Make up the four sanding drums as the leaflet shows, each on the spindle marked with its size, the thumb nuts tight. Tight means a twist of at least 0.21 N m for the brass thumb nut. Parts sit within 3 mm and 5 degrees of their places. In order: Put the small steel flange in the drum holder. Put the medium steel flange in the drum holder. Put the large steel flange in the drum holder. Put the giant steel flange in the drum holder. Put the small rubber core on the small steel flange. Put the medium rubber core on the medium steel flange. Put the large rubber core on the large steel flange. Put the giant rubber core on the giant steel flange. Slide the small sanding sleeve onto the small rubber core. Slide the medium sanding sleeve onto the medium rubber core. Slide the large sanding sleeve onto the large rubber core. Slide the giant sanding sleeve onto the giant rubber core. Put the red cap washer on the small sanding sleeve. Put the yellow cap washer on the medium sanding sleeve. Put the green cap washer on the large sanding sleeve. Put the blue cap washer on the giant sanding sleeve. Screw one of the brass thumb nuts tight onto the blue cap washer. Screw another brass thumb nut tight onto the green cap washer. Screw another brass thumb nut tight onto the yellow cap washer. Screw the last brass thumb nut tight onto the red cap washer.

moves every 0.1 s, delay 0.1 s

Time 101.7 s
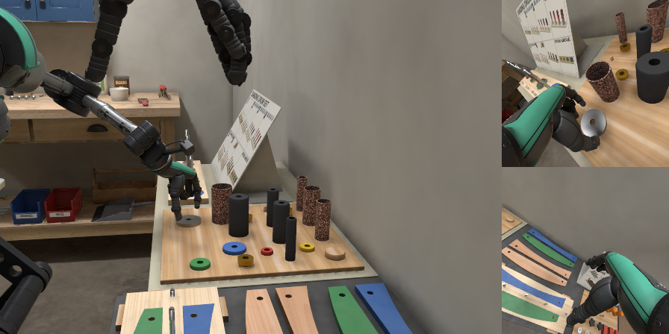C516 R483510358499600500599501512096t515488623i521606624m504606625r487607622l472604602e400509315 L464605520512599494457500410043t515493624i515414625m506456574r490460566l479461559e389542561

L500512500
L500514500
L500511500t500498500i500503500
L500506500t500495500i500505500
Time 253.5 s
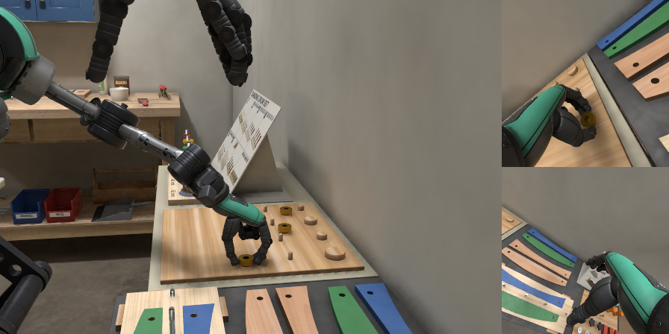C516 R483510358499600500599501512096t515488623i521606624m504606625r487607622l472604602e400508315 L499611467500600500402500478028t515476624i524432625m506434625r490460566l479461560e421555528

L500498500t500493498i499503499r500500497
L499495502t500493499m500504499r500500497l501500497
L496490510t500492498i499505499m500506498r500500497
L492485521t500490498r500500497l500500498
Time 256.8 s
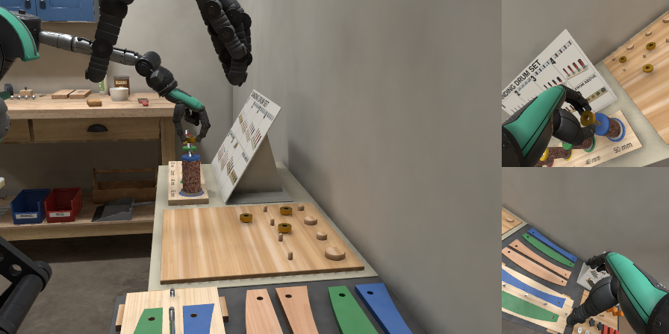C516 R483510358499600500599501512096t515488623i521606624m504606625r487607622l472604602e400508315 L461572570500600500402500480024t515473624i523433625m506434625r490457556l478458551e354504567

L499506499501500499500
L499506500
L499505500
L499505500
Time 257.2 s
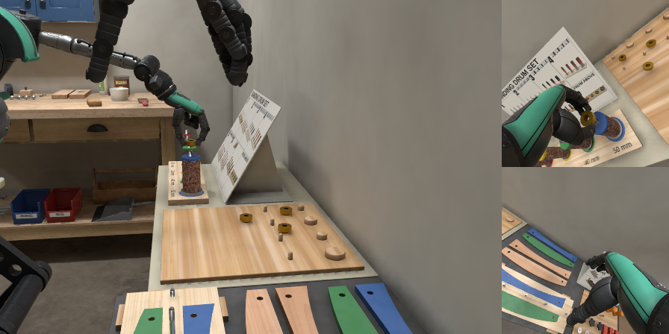C516 R483510358499600500599501512096t515488623i521606624m504606625r487607622l472604602e400508315 L461574570501600502402501480024t515473624i523433625m506434625r490457556l478458551e354504567

L499505500
L500505500
L500504500t500486496
L500503500
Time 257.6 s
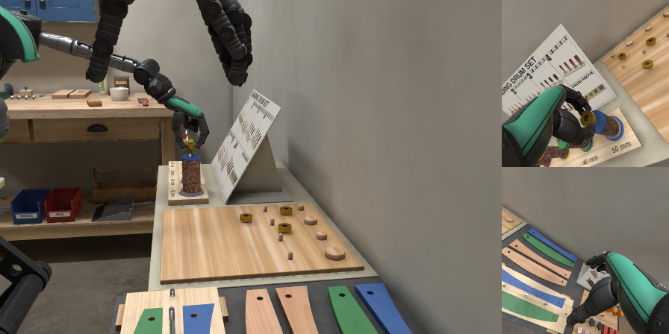C516 R483510358499600500599501512096t515488623i521606624m504606625r487607622l472604602e400508315 L461576570501600502402501480024t515473624i523433625m506434625r490457556l478458551e355504567

L500503500
L500504500
L500506500
L500506500
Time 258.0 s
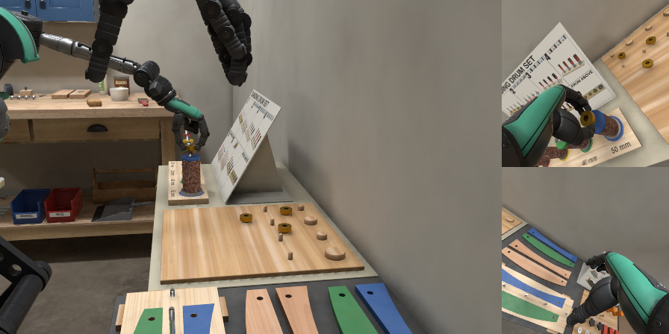C516 R483510357499600500599501512096t515488623i521606624m504606625r487607622l472604602e400508315 L461578570501600502402502480024t515473624i523433625m506434625r490457556l478458551e355504568

L500504500
hold
L500500500
hold
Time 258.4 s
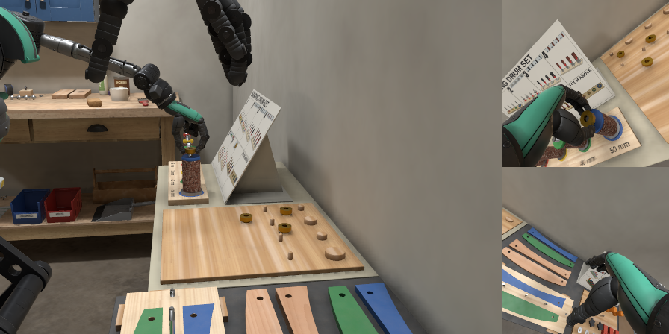C516 R483510357499600500599501512096t515488623i521606624m504606625r487607622l472604602e400508315 L461579570501600502402502480024t515473624i523434625m506434625r490457556l478458551e355504568

Lt500489497i500505499m500505498
L502499501499500501500t500496500i500502500m500502500
L503498502498500501500t500501500i500499500m500499500
L505499502t500501500i500498500
L507499502t500500499i500497500m500497500
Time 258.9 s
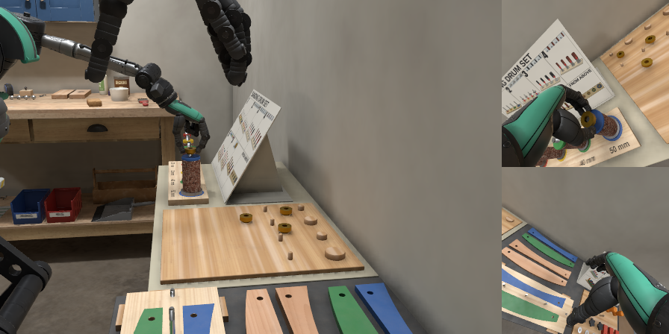C516 R483510357499600500599501512096t515488623i521606624m504606625r487607622l472604602e400508315 L461579570500600500402500480027t515476625i524433625m506434625r490457556l478458551e356505568

L509499502t500500499i500497500m500497500
L511499502t500501499i500494500m500493500r500501501l500501501
L512499503t500505499i500489500m500489500r500503503l500501504
L512499504t500509499i500484500m500484500r500502506l500501503
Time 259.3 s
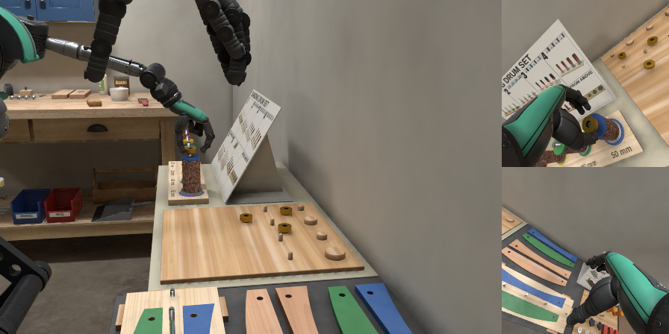C516 R482510357499600500599501512096t515488623i521606624m504606625r487607622l472604602e400508315 L464579570500600500402500480044t515487624i524428625m506428625r490458557l478459552e358507568

L512499508t500506499r500501504l501501505
L511499513i500493500r500500503l501501504
L511499513t498497500r500500502l501501504
L513499511t497493500r500500502
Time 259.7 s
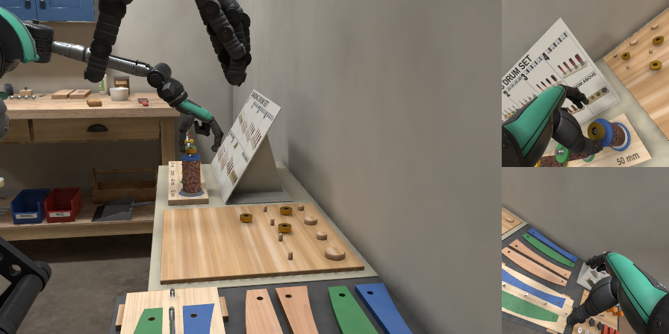C516 R482510357499600500599501512096t515488623i521606624m504606625r487607622l472604602e400508315 L467579574500600500402500480072t517502624i524414625m506414625r490460562l479461557e361510569

L517499505t499491500r500500502
L517499498t502490500r500500502l500500501
L514499491t504491501r500500502
L510499487t506493501r500500502
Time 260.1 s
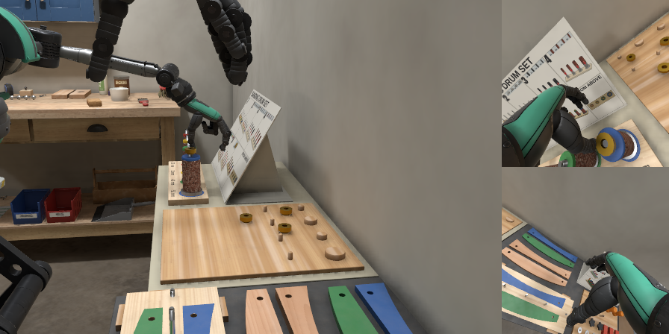C516 R483510358499600499599501512096t515488623i521606624m504606625r487607622l472604602e400508315 L473579576500600500402500481065t509494623i524414625m506414625r490460564l479461559e365513569

L505499485t508497501
L499500485t508501501
L493500487t505503500
L489501491t503505500
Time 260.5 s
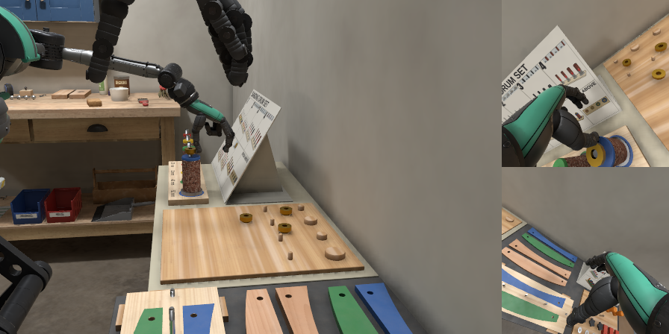C516 R483510357499600500599501512096t515488623i521606624m504606625r487607622l472604602e400508315 L475579570500600500402500480058t517487624i524414625m506414625r490460566l479461559e367514570

L487501496t501506500
L486500501t498507500
L487500508t496508500
L489500513t494509500
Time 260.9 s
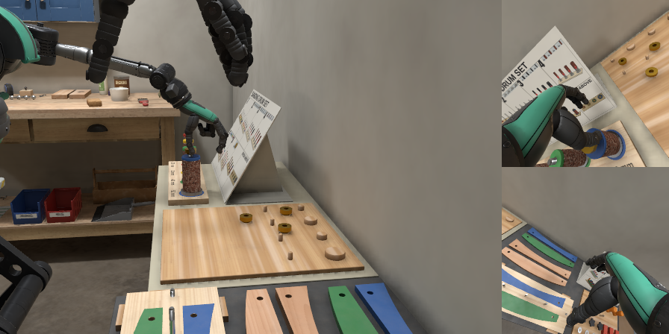C516 R483510357499600500599501512096t515488623i521606624m504606625r487607622l472604602e400508315 L470579568500600500402500480060t522489624i524414625m506414625r490460566l479461559e364511569

L495500516t492506500
L500500518t490503500
L506500517t489497500
L511500513t488491500
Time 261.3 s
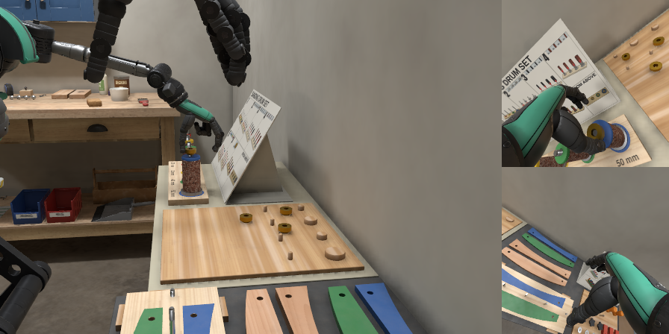C516 R482510357499600500599501512096t515488623i521606624m504606625r487607622l472604602e400508315 L468579573500600500402500480075t520504624i524414625m506414625r490460566l479461559e362510569

L516500506t492488500
L517499499t497488500
L514498492t502491500
L509499489t504494500
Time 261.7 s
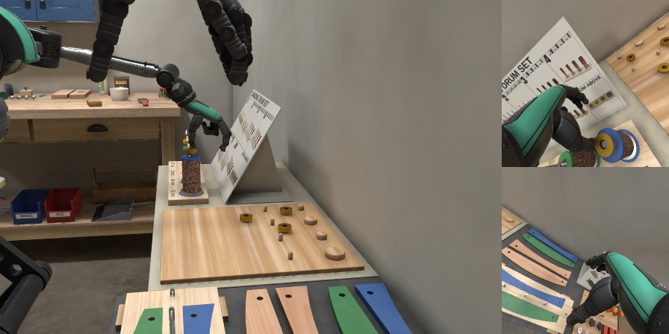C516 R483510358499600499599501512096t515488623i521606624m504606625r487607622l472604602e400508315 L473579575500600500402500480063t508492624i524414625m506414625r490460566l479461559e365513570

L503500487t505498501
L499500486t506501501
L494500487t506503501
L489501490t506507501
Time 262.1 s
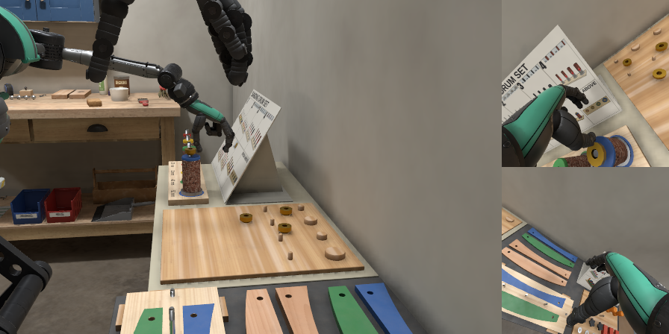C516 R483510358499600500599501512096t515488623i521606624m504606625r487607622l472604602e400508315 L475579570500600500402500480056t511485624i524414625m506414625r490460566l479461559e367514570

L486501495t505509500
L484502501t503512500
L485501508t499513500
L488501513t495512500
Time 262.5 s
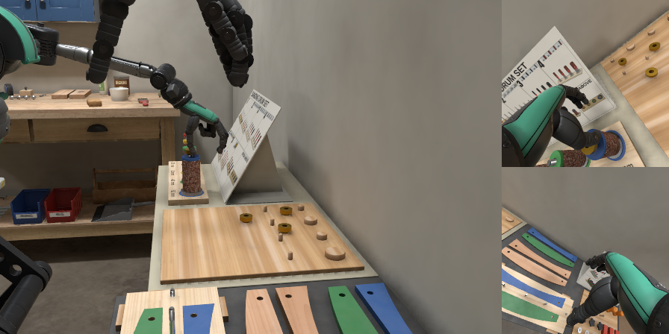C516 R483511357499600500599501512096t515488623i521606624m504606625r487607622l472604602e400508315 L471579568501600500402501480057t521487624i524414625m506414625r490460566l479461559e364511569

L494500511t493508499
Lt491503499
Lt490498500
L500500503t491495500
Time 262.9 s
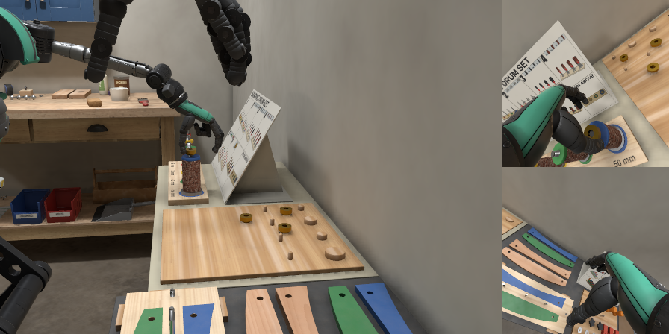C516 R483510357499600500599501512096t515488623i521606624m504606625r487607622l472604602e400508315 L468580571500600500402500480072t520501624i524414625m506414625r490460566l479461559e361509569

Lt491493500
Lt493491500
Lt494490500
Lt496489500
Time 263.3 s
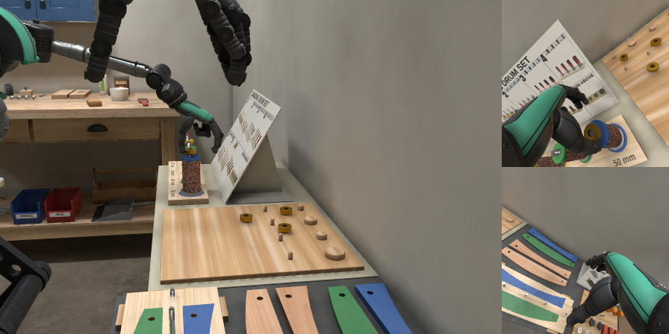C516 R483510357499600500599501512096t515488623i521606624m504606625r487607622l472604602e400508315 L467580571500600500402500480072t514501624i524414625m506414625r490460566l479461559e361509569

Lt497488500
Lt498486500
Lt498485500
L503499507t499484500
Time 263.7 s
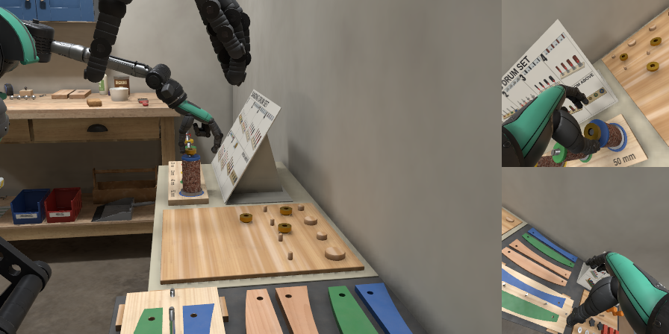C516 R482510357499600500599501512096t515488623i521606624m504606625r487607622l472604602e400508315 L467580571500600500402500480070t513500624i524414625m506414625r490460566l479461559e361509569

L505499512t499483500
L509499514t500482500
L513499511t502482500
L515499505t505485500
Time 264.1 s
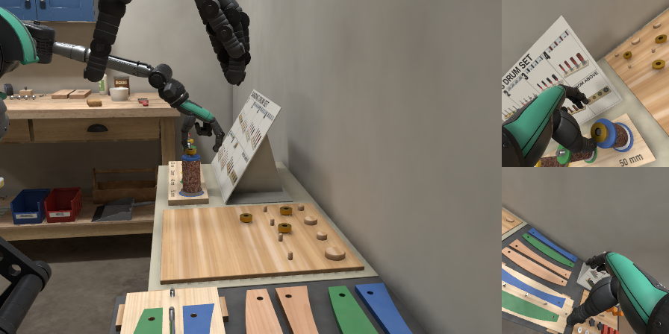C516 R482510358499600500599501512096t515488623i521606624m504606625r487607622l472604602e400508315 L468580575500600500402500480062t508492624i524414625m506414625r490460566l479461559e362510569

L515499499500500500500t507491500
L513499494t505499500
L510499490t502509501
L505499488t500512501
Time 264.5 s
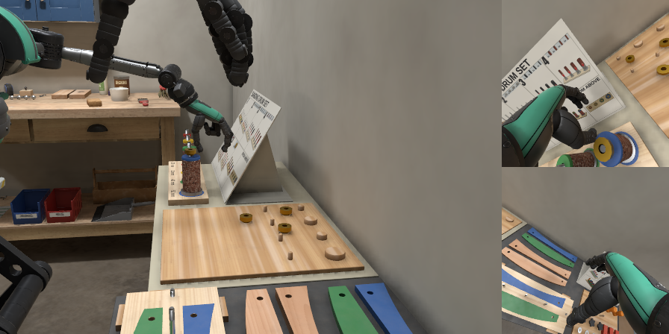C516 R483510357499600500599501512096t515488623i521606624m504606625r487607622l472604602e400508315 L474580574500600500402500480052t515481624i524414625m506414625r490460566l479461559e367514570

L500500487
L494500488t500507500
L489501490t501507499
L486501494t500509499
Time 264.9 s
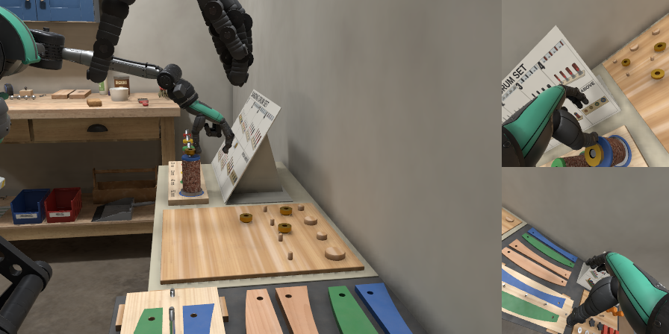C516 R483510358499600500599501512096t515488623i521606624m504606625r487607622l472604602e400508315 L474580569500600500402500480057t515486625i524414625m506414625r490460566l479461559e367514570

L484501500t499512499
L485501507t497513500
L487502513t494512500
L492501517t491509499
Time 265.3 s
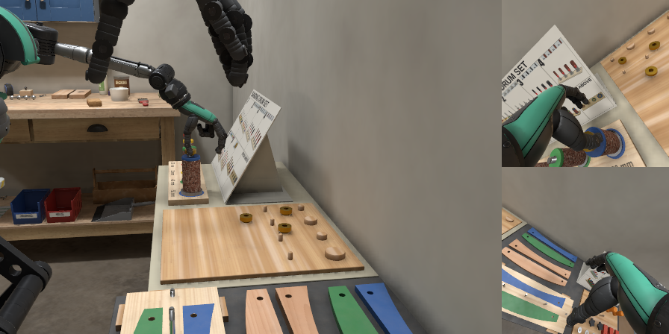C516 R483511357499600500599501512096t515488623i521606624m504606625r487607622l472604602e400508315 L469580568500600500402500480065t522494624i524414625m506414625r490460566l479461559e363511569

L498501519t489504499
L504500516t489497500
L510500512t491493500
L514500506t495491500
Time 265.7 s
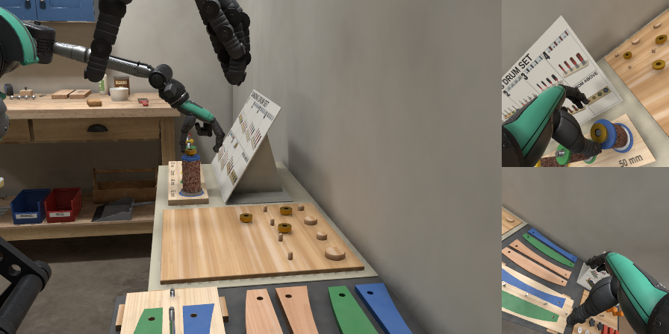C516 R482510358499600500599501512096t515488623i521606624m504606625r487607622l472604602e400508315 L468580574500600500402500480074t514503623i524414625m506414625r490460566l479461559e362510569

L515500500t500491500
L513499494t503493501
L509499490t505494501
L504500487t507496501
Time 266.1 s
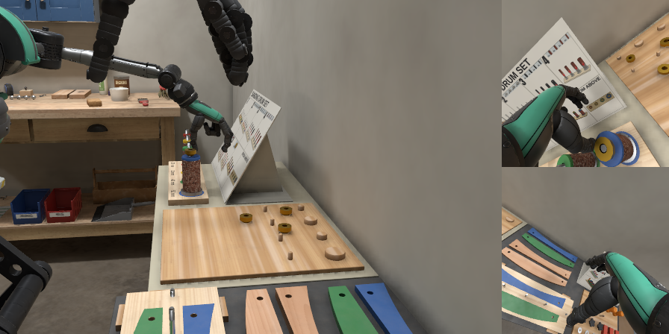C516 R483510358499600500599501512096t515488623i521606624m504606625r487607622l472604602e400508315 L474580575500600500402500480064t507493623i524414625m506414625r490460566l479461559e367514570

L500500484t508498501
L495501485t509502501
L489501488t509505501
L485502494t507507500
